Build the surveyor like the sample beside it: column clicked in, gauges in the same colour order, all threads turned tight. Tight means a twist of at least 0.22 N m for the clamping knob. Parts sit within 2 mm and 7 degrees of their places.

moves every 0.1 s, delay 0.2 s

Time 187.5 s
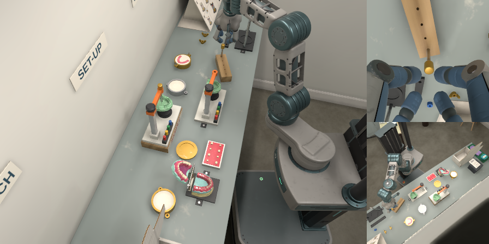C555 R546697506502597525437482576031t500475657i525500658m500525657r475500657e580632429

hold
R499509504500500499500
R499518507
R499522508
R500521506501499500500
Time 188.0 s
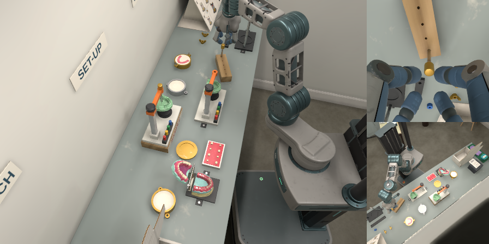C555 R546701508503597525437482576031t500475657i525500658m500525657r475500657e579633430

R500519503
R500517501t500506500i494500500m500494500r506500500
R500510500t500512500i488500500m500488500r512500500
R500504500t500511500m500488500
Rt500505497i491500496m500492496r508500496
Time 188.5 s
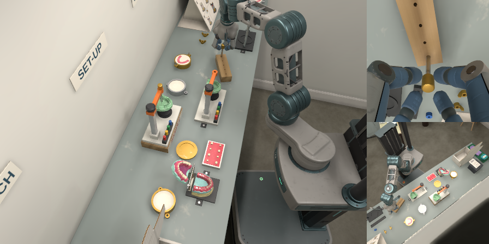C555 R546710510503596526436482575021t500481658i520500658m500520658r480500658e579634432

Rt500511493i482500489m500482489r517500490
Rt500517488i473500481m500472481r527500482
Rt500518490i473500482r527500483
hold
Rt500516491
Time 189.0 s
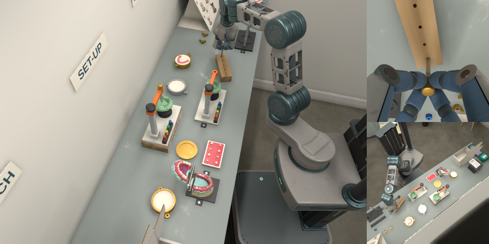C555 R546711510503597526436482575012t500485656i515500656m500516657r484500656e579634432

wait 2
R500489500
R500477499
R500470499
R500468498
R499470495502498502500
R498472489505496506500e521489481
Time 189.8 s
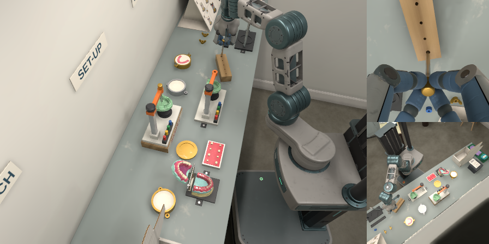C555 R546701509503596526436481575012t500485656i515500656m500516657r485500656e579633430

R498475480511491512500e541484462
R496478470516487516500e553486446
R491475456516483515500
R488472449512481510500
R487470447507480502500
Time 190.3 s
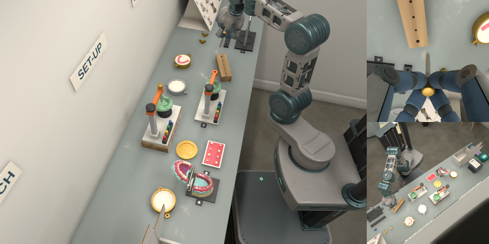C555 R544687499481589542432457559012t500485656i515500656m500516657r485500656e599627409

R486469447504479496500
R486469447502478494500
R486469448501478493500
R487468449498480489500
R486469450495482486500
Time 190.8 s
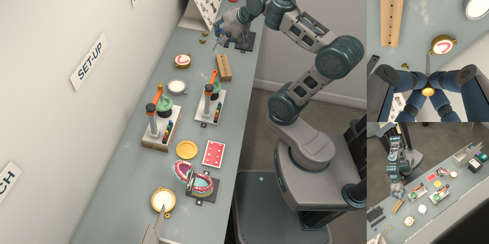C555 R536670471464584541416452524012t500485656i515500656m500516657r485500656e609631393

R486476460492486484500
R489484472490490484500
R491489478489492484500
R496500485492494488500
R498513490495497493500
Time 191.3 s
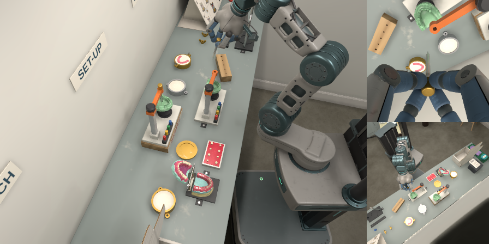C555 R530658450478595522403476503012t500485656i515500656m500516657r485500656e585628387

R499514495
hold
hold
hold
R500500500
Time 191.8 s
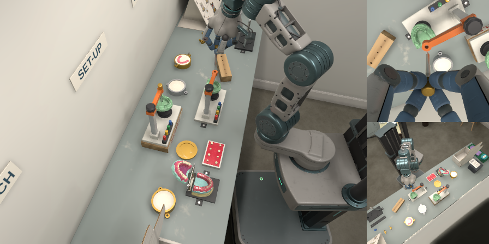C555 R529661446485598516401485501012t500485656i515500656m500516657r485500656e583627387

hold
hold
R500501500
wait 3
R501500500500499500500
R501502500
R502504501
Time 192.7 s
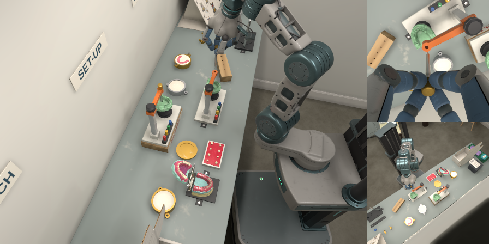C555 R529662446486598516401485500012t500485656i515500656m500516657r485500656e583627387

R502505501500500501500
R502506500
R502505500500500501500
R501505500
R501505501500500501500
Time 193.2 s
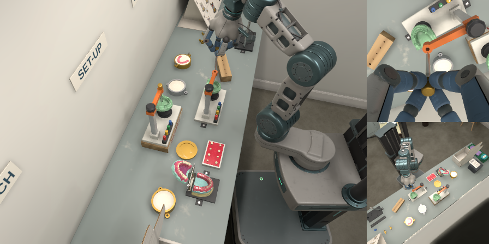C555 R530664446485598515401484500012t500485656i515500656m500516657r485500656e586628387

R501506500t500515492m500473482r526499483
R501506500
R500505500
R500505500
R500505500
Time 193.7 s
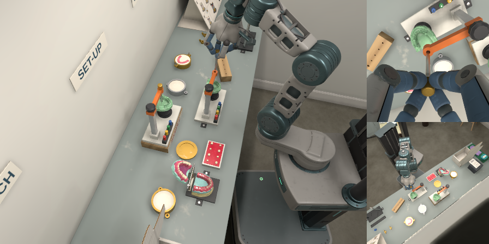C555 R531667446483597515401483500012t500485656i515500656m500516656r485500656e589628388

R500505500
R500505500
R500505500
R500504500
R500502500
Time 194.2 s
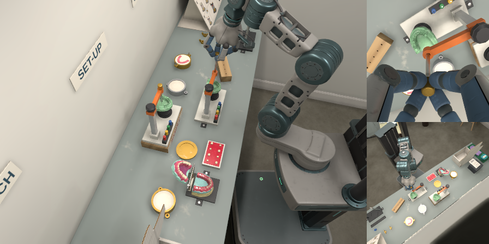C555 R531670446483597515401483500012t500485656i515500656m500516656r485500656e591628389

hold
hold
hold
R500511500
R500522500e516501508
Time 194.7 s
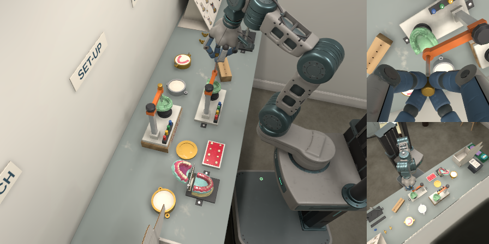C555 R531671446483597515401483500012t500485656i515500656m500516656r485500656e592628390

R501528501e516501507
R500528499e512501505
R500522499e508501503
R500515500
R500510500
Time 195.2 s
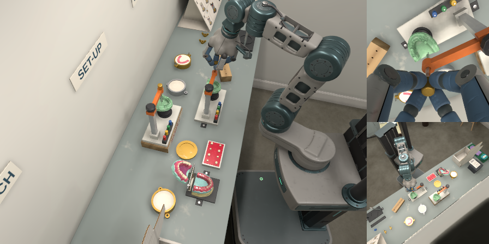C555 R531684446484597515401483500012t500485656i515500656m500516656r485500656e598629393

R500507500
R499503501
R498501501i473499483r526499483
R497500501i473499483r526499483
R496500501i473499483r526499483
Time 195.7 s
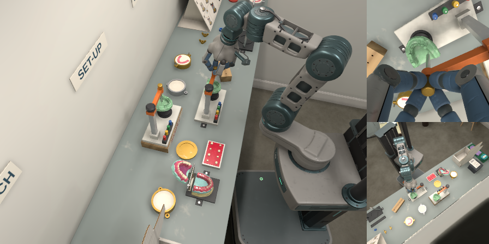C555 R530688446483597515401483500012t500485656i515500656m500516656r485500656e599629393

Ri473499483r526499483
Ri473499483r526499483
R499501501i473499483r526499483
R501501500t500511495i479499488m500479488r520499488
Rt500504498i493500496m500493496r507500496
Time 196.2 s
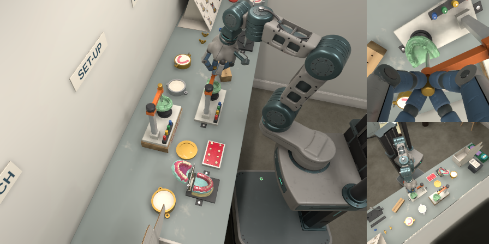C555 R530688446484597515401484500012t500485656i515500656m500516656r485500656e598628394

Rt500499500i501500500m500501500r499500500
Rt500497500i503500500m500503500r497500500
Rt500495500i505500500m500504500r496500500
Rt500491500i509500501m500508500r492500500
Ri511500501
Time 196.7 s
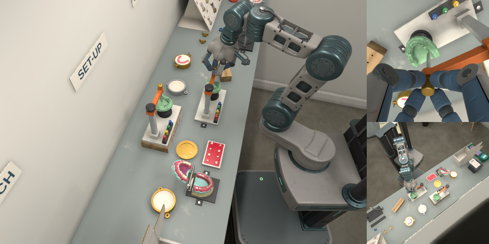C555 R530688446483597515401483500019t500481656i517500656m500519657r481500657e599629393

Rt500496501i511500502
Ri511500503r498500501
hold
Ri509500503
hold
hold
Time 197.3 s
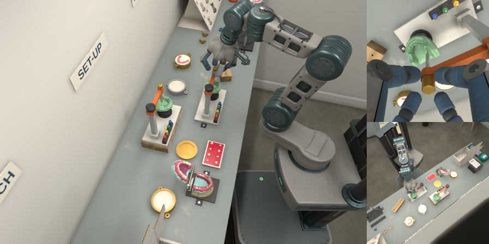C555 R530687446483597515401483500033t500474657i525500656m500526657r474500658e599629393

R500490500i508500504
R500479499t500493500i515500503m500507501r494500500
R503473497501500501500t500481500i519500500m500518501r482500500
R509473493503500504500i512500498m500517500
R518475486507499510500
R525478481510499515500i500500499
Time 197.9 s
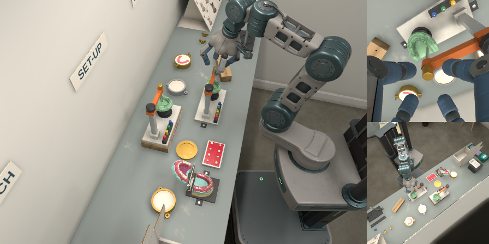C555 R532677445481597517402481499062t500459658i544500658m500539658r461500658e600629391

R526483481510500515500
R520488485508500511500r499500500
R510494491504500506500
hold
hold
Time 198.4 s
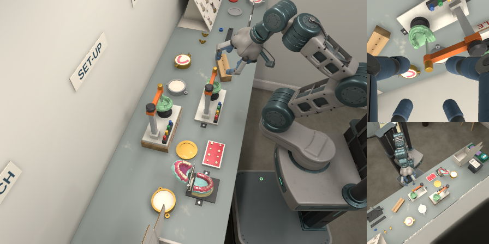C555 R542669437460586531409460494070t500455657i545500657m500544657r456500658e621641378

hold
R500500500
hold
hold
hold
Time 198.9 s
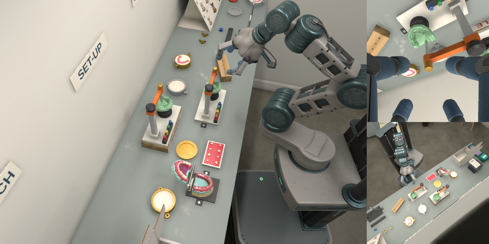C555 R542669437460587531408460494070t500455657i545500657m500544657r456500658e621641378

hold
hold
hold
hold
hold
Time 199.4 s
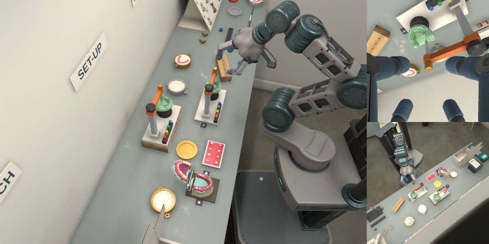C555 R542669437460587531408460494070t500455657i545500657m500544657r456500658e621641378

done
